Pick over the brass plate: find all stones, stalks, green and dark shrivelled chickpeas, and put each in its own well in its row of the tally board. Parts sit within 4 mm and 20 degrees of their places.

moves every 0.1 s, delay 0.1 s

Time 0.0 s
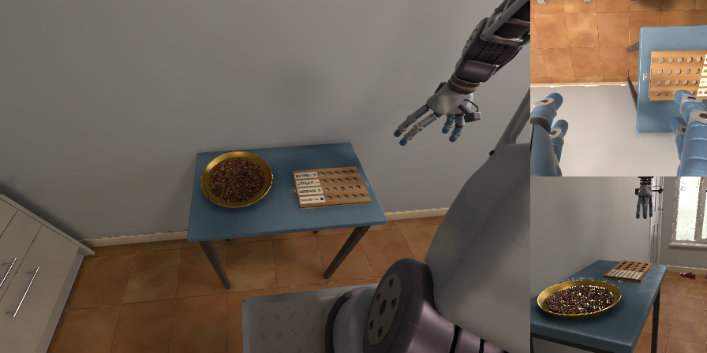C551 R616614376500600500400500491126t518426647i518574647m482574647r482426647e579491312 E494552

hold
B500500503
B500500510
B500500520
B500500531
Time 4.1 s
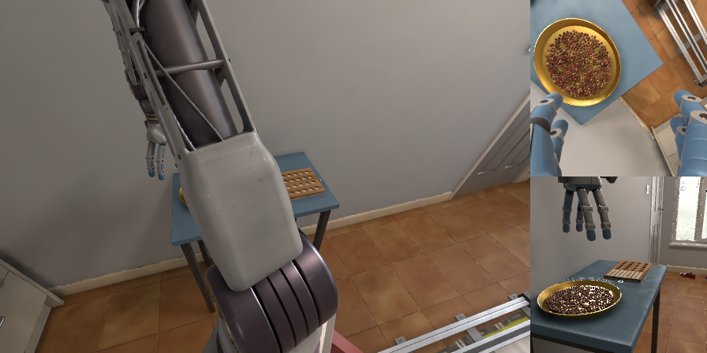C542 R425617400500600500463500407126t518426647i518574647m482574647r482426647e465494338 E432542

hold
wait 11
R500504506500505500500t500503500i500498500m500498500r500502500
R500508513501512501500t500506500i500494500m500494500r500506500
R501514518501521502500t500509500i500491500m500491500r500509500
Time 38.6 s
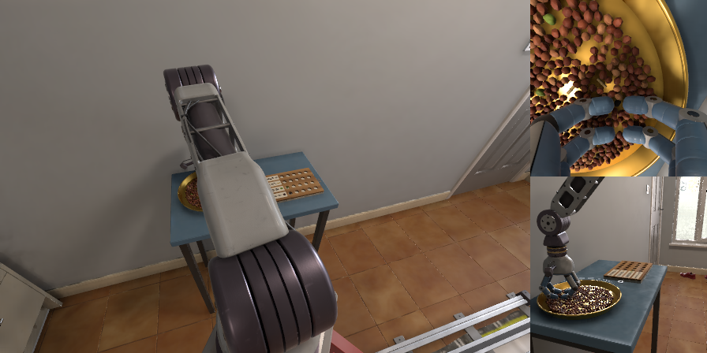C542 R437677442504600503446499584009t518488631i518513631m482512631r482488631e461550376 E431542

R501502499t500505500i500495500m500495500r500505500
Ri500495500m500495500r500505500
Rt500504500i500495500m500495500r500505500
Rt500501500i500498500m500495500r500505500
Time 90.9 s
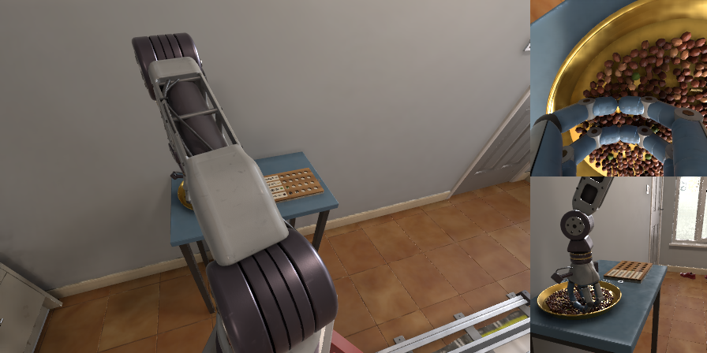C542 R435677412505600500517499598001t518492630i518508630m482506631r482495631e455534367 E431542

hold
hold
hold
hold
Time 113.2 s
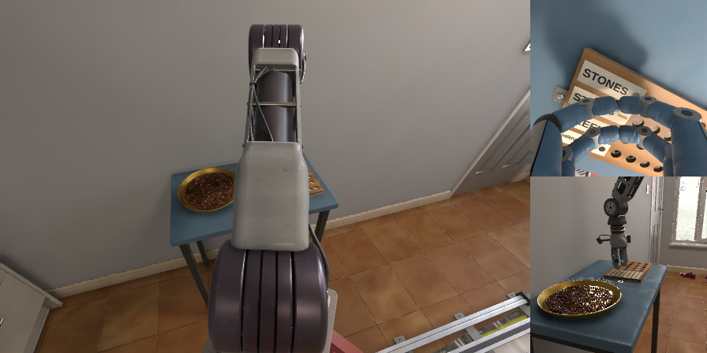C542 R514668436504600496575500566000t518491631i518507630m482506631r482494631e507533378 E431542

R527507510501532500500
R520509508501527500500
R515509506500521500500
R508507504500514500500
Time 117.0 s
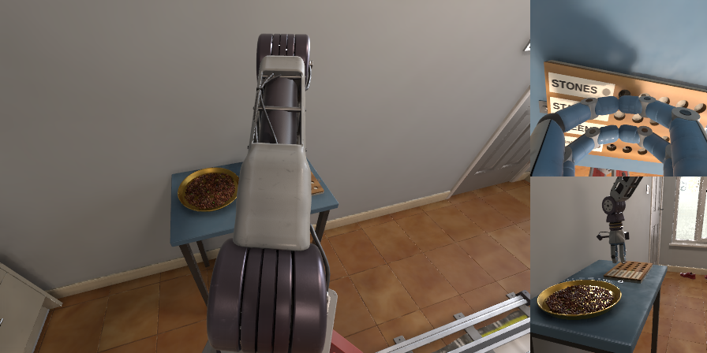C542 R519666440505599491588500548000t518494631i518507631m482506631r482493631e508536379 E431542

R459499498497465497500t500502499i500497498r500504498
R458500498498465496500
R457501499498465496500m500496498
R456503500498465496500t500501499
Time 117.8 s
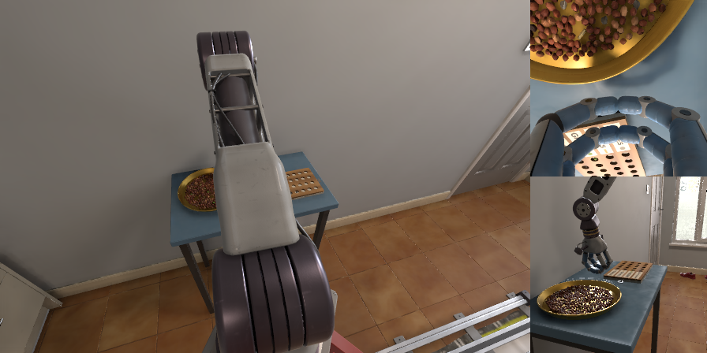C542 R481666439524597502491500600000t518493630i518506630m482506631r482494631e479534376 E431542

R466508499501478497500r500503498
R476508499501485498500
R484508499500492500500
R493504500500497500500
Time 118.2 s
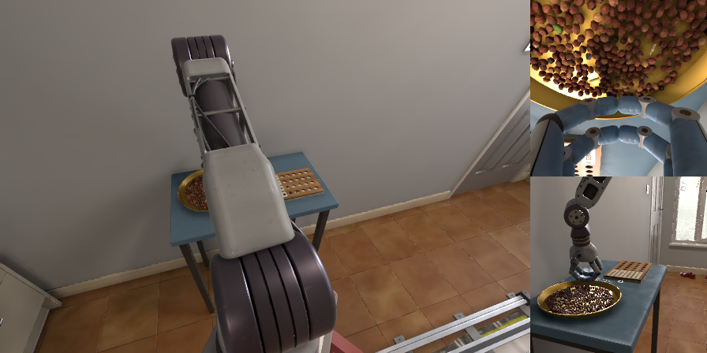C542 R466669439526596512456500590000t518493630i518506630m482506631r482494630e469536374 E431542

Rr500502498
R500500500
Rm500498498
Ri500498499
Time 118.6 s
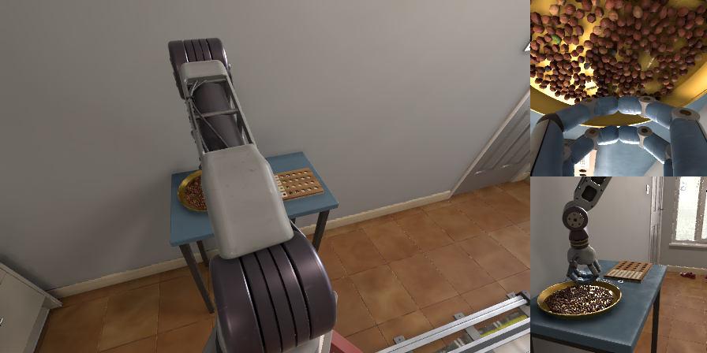C542 R464670439525596513454500589000t518493630i518506630m482506630r482493630e468537374 E431542

R501501499502498496500
R501502499505496492500
R500503499506495490500
R501503499506496491500r500502499
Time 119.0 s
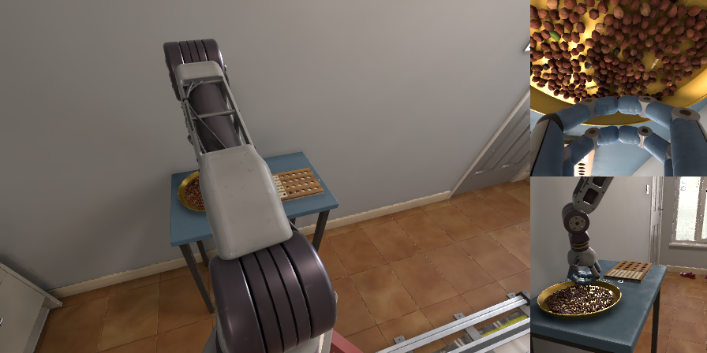C542 R464671439532593518451500587000t518493630i518506630m482506630r482493630e466538373 E431542

R500504500505497493500
R500504500503498496500
R500504500501499498500t500501499
R500503500
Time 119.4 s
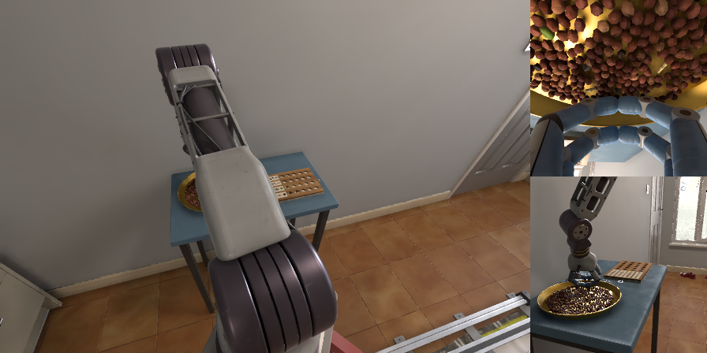C542 R465672439539589525447499585000t518493630i518506630m482506630r482493630e462540372 E431542

R501502501
R503501502t500504498i500494497m500494497r500506497
R504503502t500510494i500485490m500485490r500515490
R502504501t500515489i500478482m500477482r500523483
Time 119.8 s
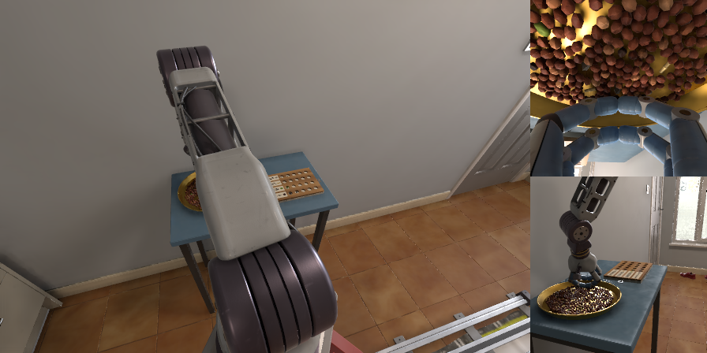C542 R466673440539588525447500585000t518494630i518506630m482506630r482494630e462541373 E431542

R500503500i500478482m500477482
R498502499m500478483
R495501497
R493500496t500514489m500477483
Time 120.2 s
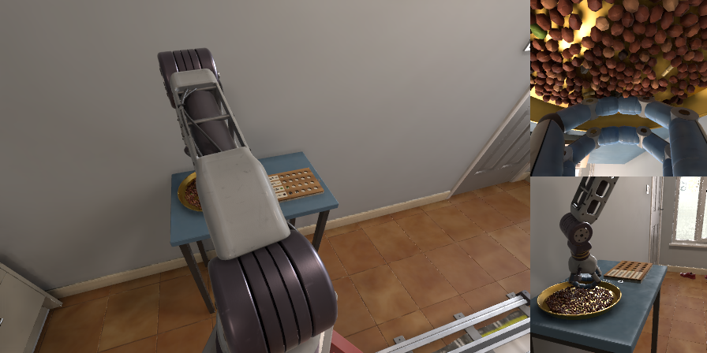C542 R465675440539588525447500585000t518495629i518506630m482505629r482495629e462542373 E431542

R494500496r500523483
R496501497
R497500498r500523483
R498500499
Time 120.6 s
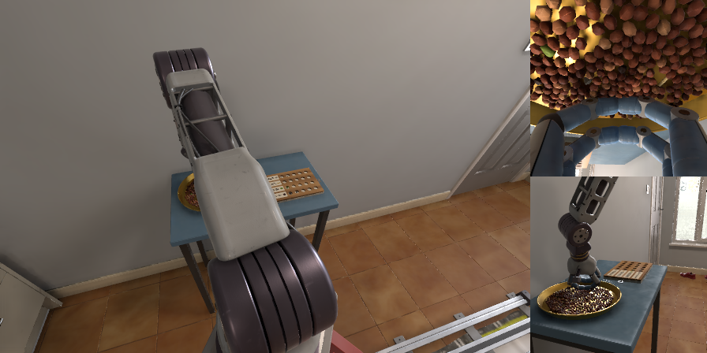C542 R463674438539588525447500585000t518495629i518506630m482505630r482495629e460541372 E431542

R502499501498500503500
R505499503495500507500
R505497503492500512500
R502496501491500514500
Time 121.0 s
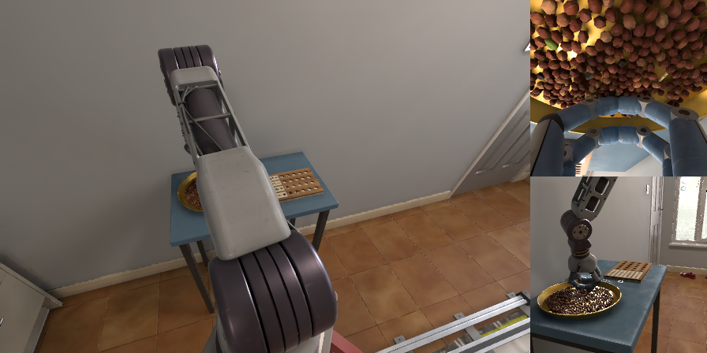C542 R464674438533592521447500585000t518495629i518506630m482505630r482495629e462540373 E431542

R502496501494500510500
hold
hold
hold
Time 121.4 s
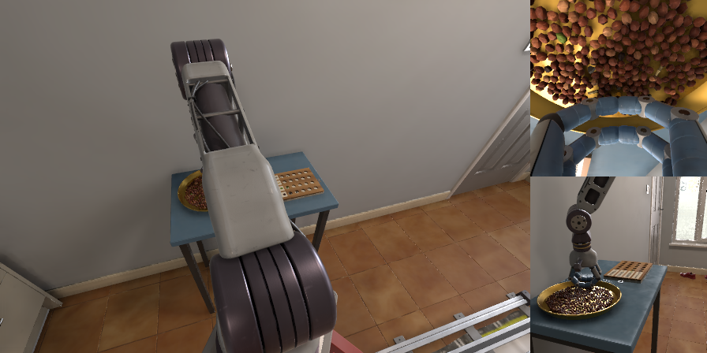C542 R464673439522597514447500585000t518495629i518506630m482505630r482495629e469538374 E431542

Rt500511492i500482487m500482487r500518487
Rt500507495i500488492m500488492r500512492
Rt500503498i500494496m500494496r500506496
Rt500499500i500499499m500499499r500501499
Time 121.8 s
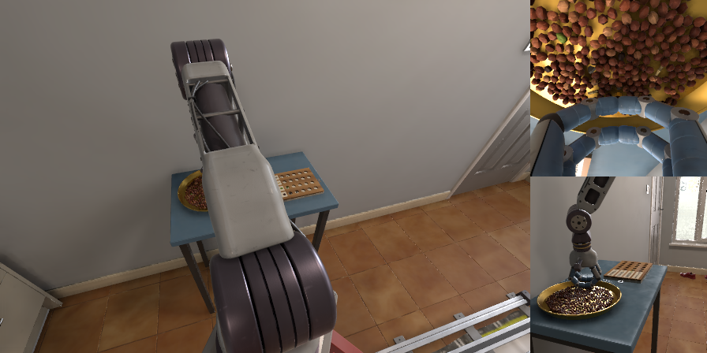C542 R464673439522597514447500585000t518494629i518506630m482505630r482495629e469538374 E431542

Rm500499499r500500499
Ri500499499m500499499
Ri500499499
hold
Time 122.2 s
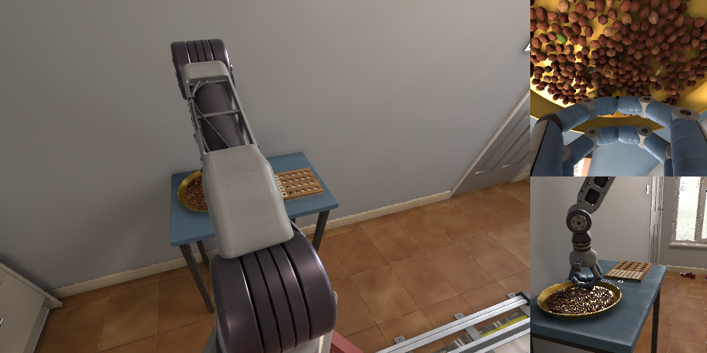C542 R464673439522597514447500585000t518493630i518506630m482506630r482493630e469538374 E431542

hold
hold
hold
Ri500498499
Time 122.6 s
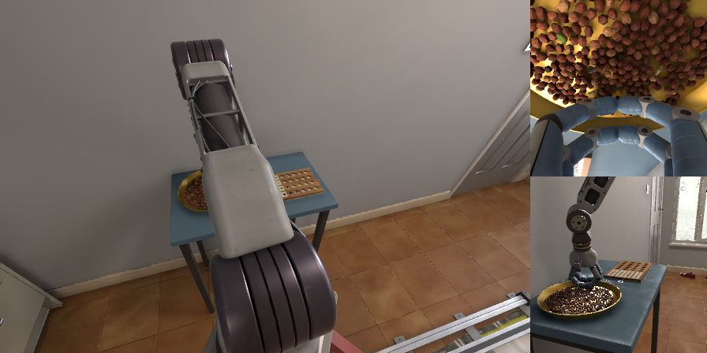C542 R464673439522597514447500585000t518493630i518506630m482506630r482493630e469538374 E431542

hold
Rr500502499
Rt500501499
hold
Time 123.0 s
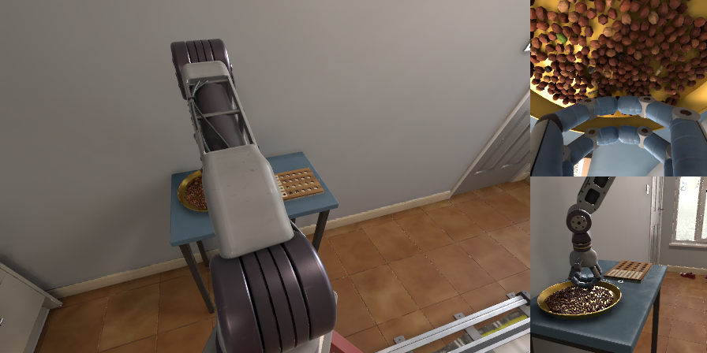C542 R464673439522597514447500585000t518493630i518506630m482506630r482493630e469538374 E431542

Rm500498499
Rt500502500
hold
Ri500497499
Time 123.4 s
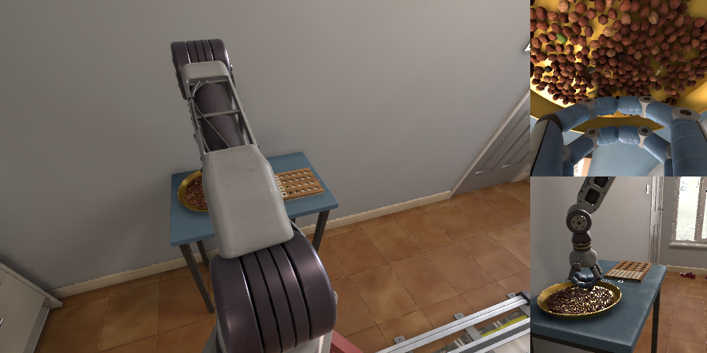C542 R464673439522597514447500585000t518493630i518506630m482506630r482493630e469538374 E431542

hold
hold
Rt500501499
hold
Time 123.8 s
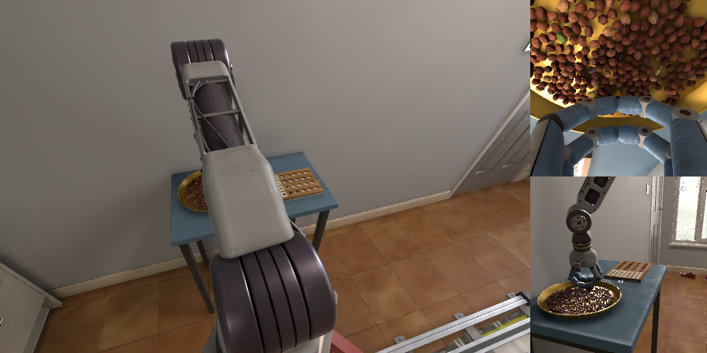C542 R464673439522597514447500585000t518493630i518506630m482506630r482493630e469538374 E431542

hold
Rr500503499
hold
hold
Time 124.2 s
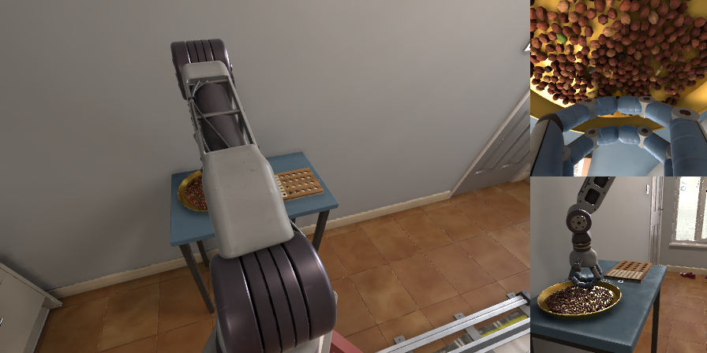C542 R464673439522597514447500585000t518493630i518506630m482506630r482493630e469538374 E431542

Ri500498499
hold
Rr500502499
hold
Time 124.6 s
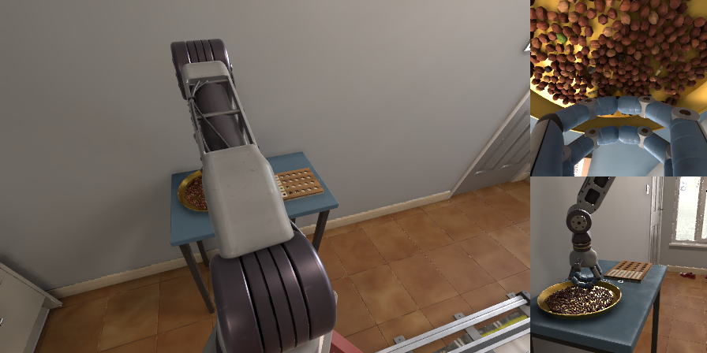C542 R464673439522597514447500585000t518493630i518506630m482506630r482493630e469538374 E431542

hold
hold
hold
hold
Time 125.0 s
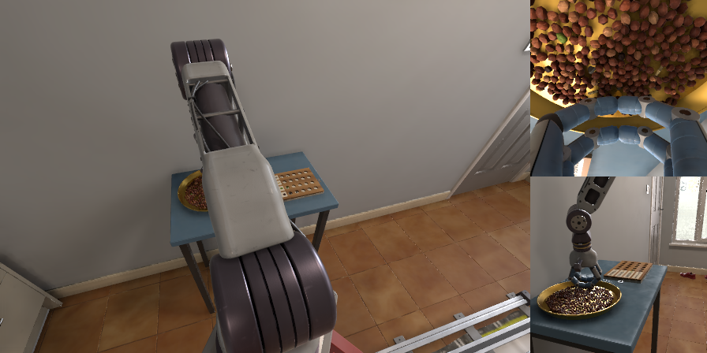C542 R464673439522597514447500585000t518493630i518506630m482506630r482493630e469538374 E431542

hold
hold
hold
hold
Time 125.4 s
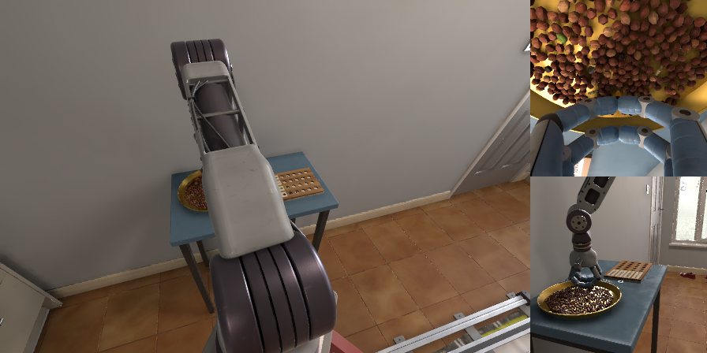C542 R464673439522597514447500585000t518493630i518506630m482506630r482493630e469538374 E431542

hold
hold
hold
hold
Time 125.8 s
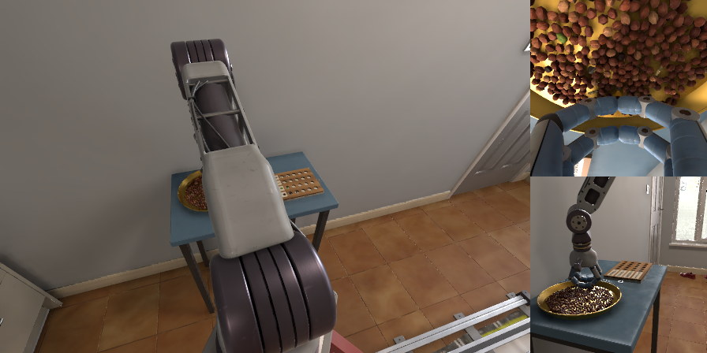C542 R464673439522597514447500585000t518493630i518506630m482506630r482493630e469538374 E431542

hold
hold
hold
hold
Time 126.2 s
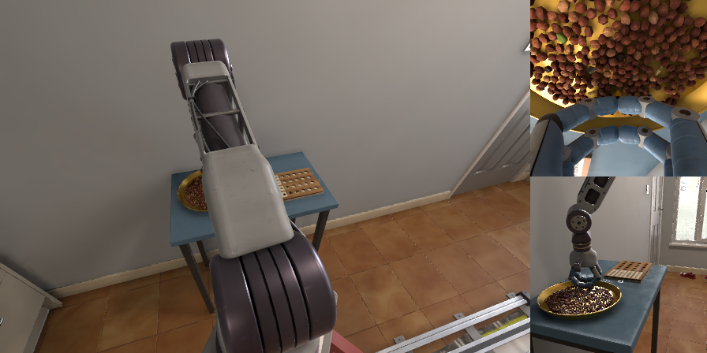C542 R464673439522597514447500585000t518493630i518506630m482506630r482493630e469538374 E431542

hold
hold
R498502499496499506500
R496504498491498512500
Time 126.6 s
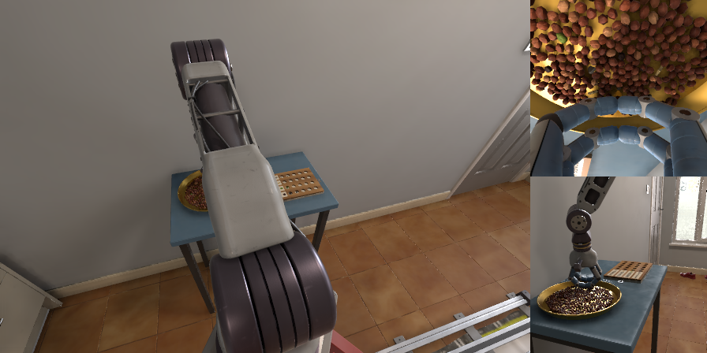C542 R464673439522597514447500585000t518493630i518506630m482506630r482493630e469538374 E431542

R496504498489498516500
R494504498489497517500
R496503499493498511500
R498503500
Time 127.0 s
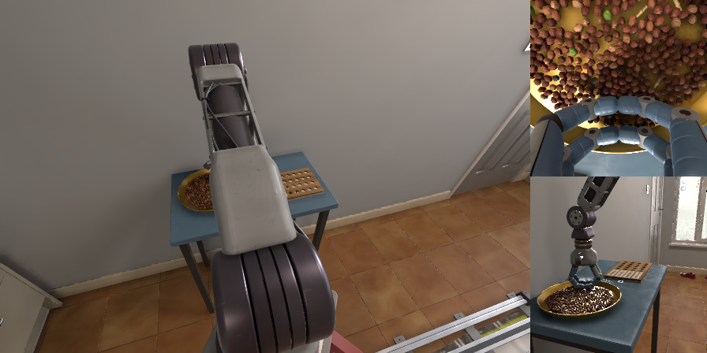C542 R461675437501600500444500583000t518493630i518506630m482506630r482493630e475540377 E431542

R500503500
R500502500500500501500t500504498i500494497m500494497r500506497
R498501500t500510493i500485489m500485489r500515490
R496500500t500515489i500478482m500477482r500523483
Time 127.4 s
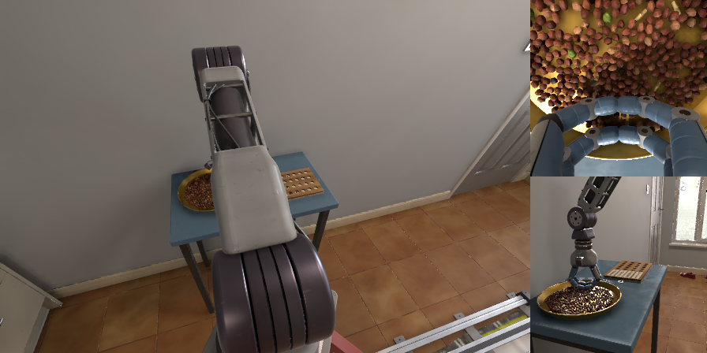C542 R460676437497600498444500583000t518494630i518506630m482506630r482494630e477541378 E431542

R495500499r500522483
R497500498
R500500497i500479484r500522484
R503500496m500477483
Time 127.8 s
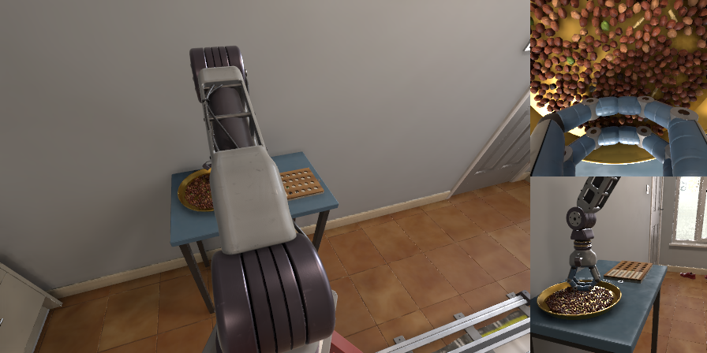C542 R459676437497600498444500583000t518495629i518505629m482505629r482495629e476541378 E431542

R504500500t500514490i500478484r500523484
R504500504i500479484m500477483r500522484
R502501504t500509493i500485489m500483488r500516489
Rt500500499i500497497m500496497r500504497
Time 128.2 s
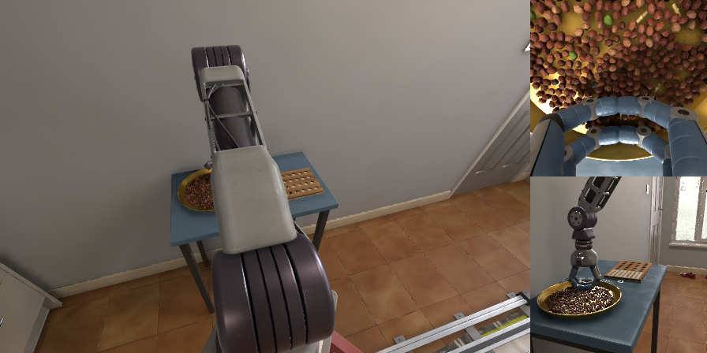C542 R460676437497600498444500583000t518495629i518505629m482505630r482495629e477541378 E431542

Rt500494501i500506501m500506500r500494501
R500499500t500493502i500507502m500507501r500493501
Rt500495501
R500500500
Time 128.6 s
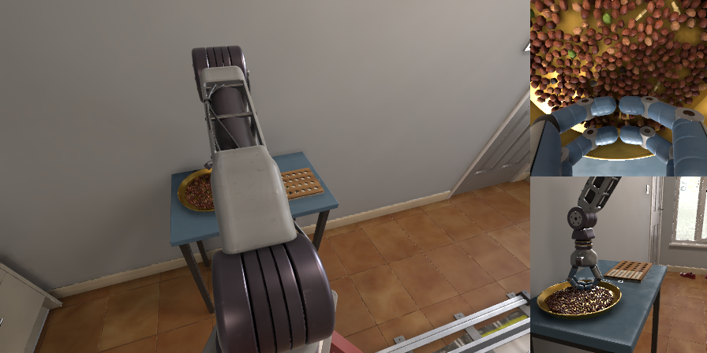C542 R460676437497600498444500583005t518489630i518510630m482510630r482490630e477541378 E431542

Ri500502500
hold
hold
hold
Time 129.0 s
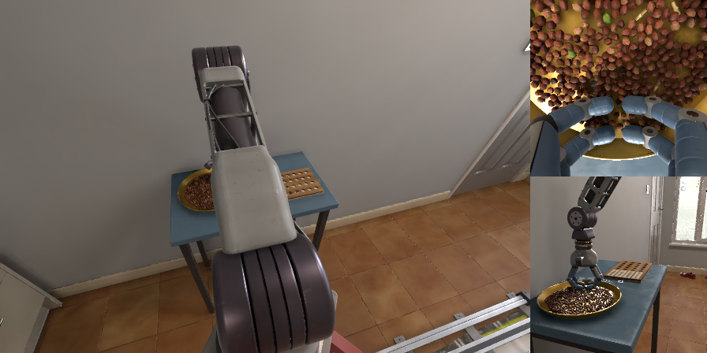C542 R460676437497600498444500583008t518488630i518512630m482512631r482488630e477541378 E431542

hold
hold
hold
hold
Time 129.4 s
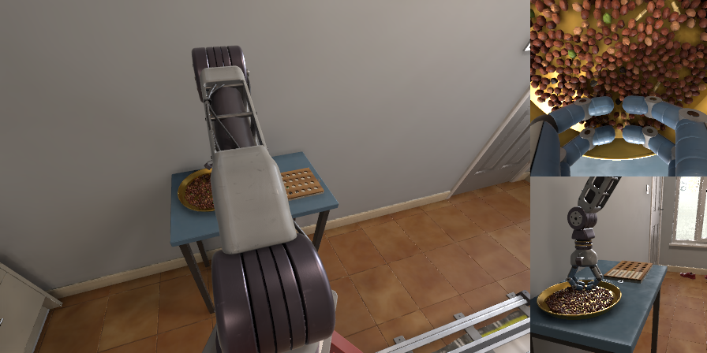C542 R460676437497600498444500583009t518488630i518512630m482512631r482488631e477541378 E431542

hold
hold
hold
hold
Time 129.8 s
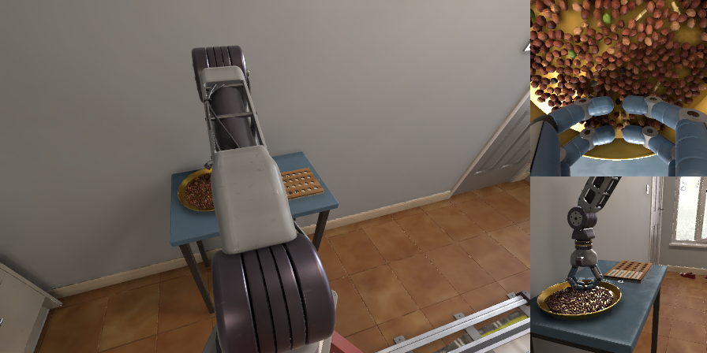C542 R460676437497600498444500583009t518488630i518512630m482512631r482488631e477541378 E431542

hold
hold
hold
hold
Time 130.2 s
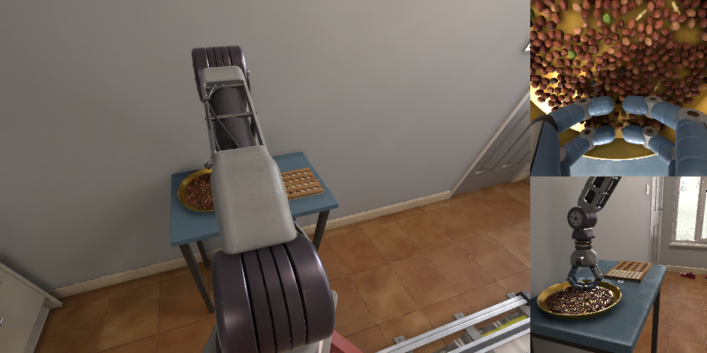C542 R460676437497600498444500583009t518488630i518512630m482512631r482488631e477541378 E431542

hold
hold
hold
hold
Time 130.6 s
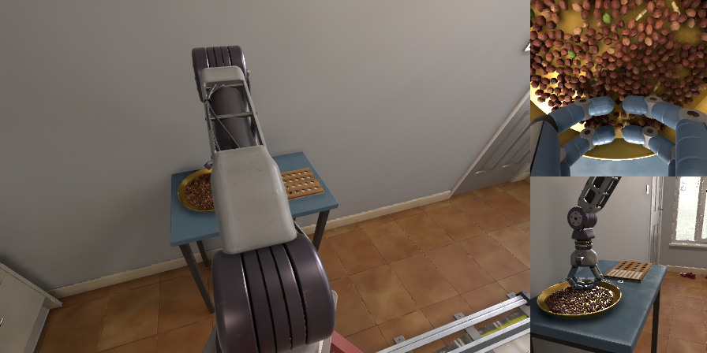C542 R460676437497600498444500583009t518488630i518512630m482512631r482488631e477541378 E431542

hold
hold
hold
hold
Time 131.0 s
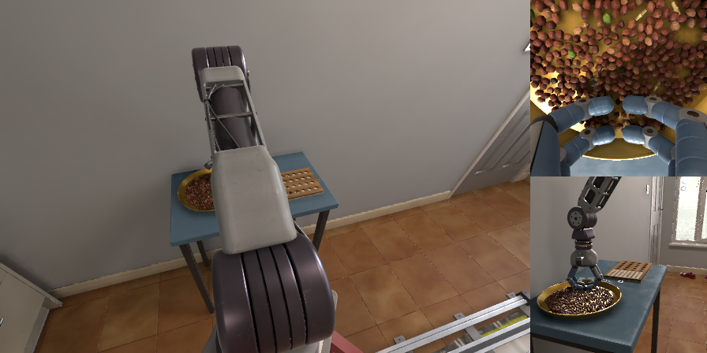C542 R460676437497600498444500583009t518488630i518512630m482512631r482488631e477541378 E431542

hold
hold
hold
hold
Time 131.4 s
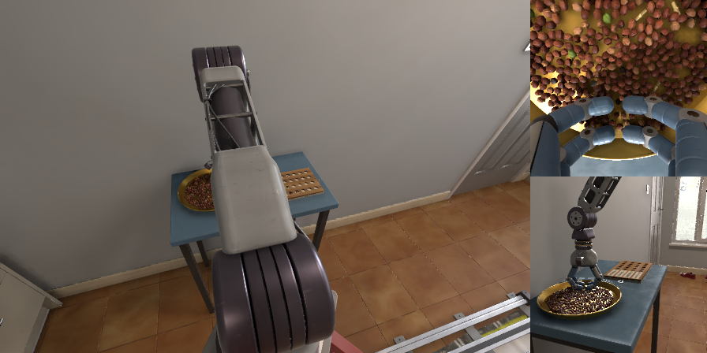C542 R460676437497600498444500583009t518488630i518512630m482512631r482488631e477541378 E431542

hold
hold
hold
hold
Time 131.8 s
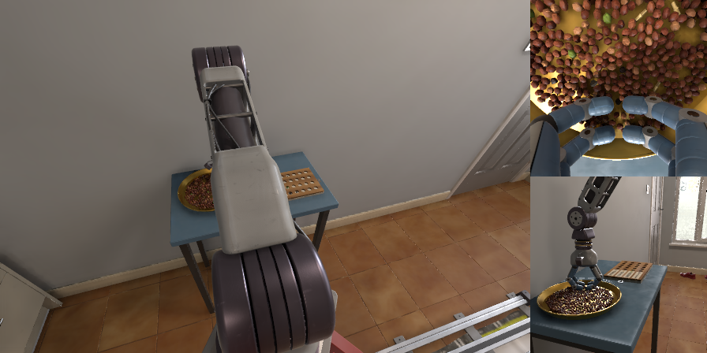C542 R460676437497600498444500583009t518488630i518512630m482512631r482488631e477541378 E431542

hold
hold
hold
hold
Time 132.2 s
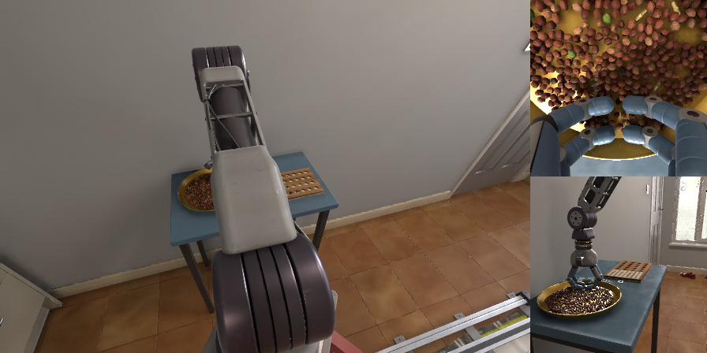C542 R460676437497600498444500583009t518488630i518512630m482512631r482488631e477541378 E431542

hold
hold
hold
hold
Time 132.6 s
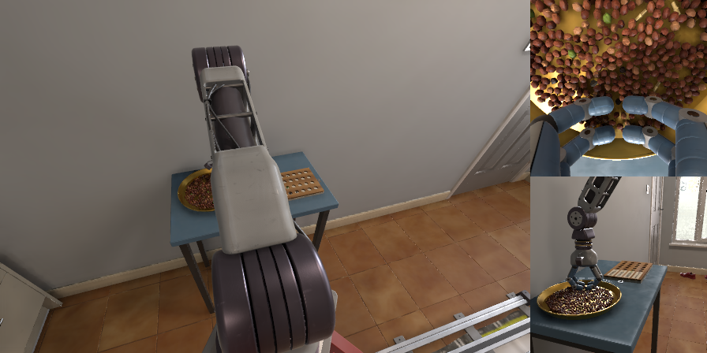C542 R460676437497600498444500583009t518488630i518512630m482512631r482488631e477541378 E431542

hold
hold
hold
hold
hold
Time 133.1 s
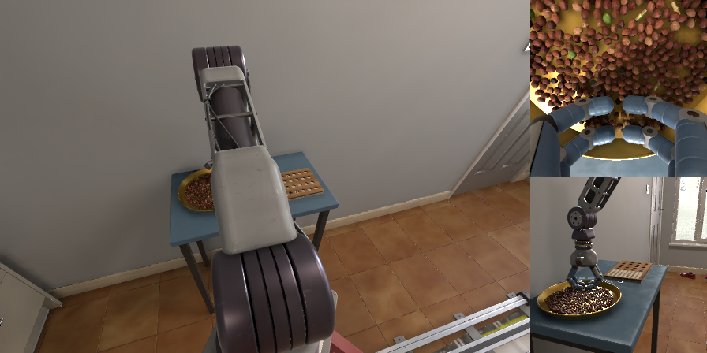C542 R460676437497600498444500583009t518488630i518512630m482512631r482488631e477541378 E431542

hold
hold
hold
hold
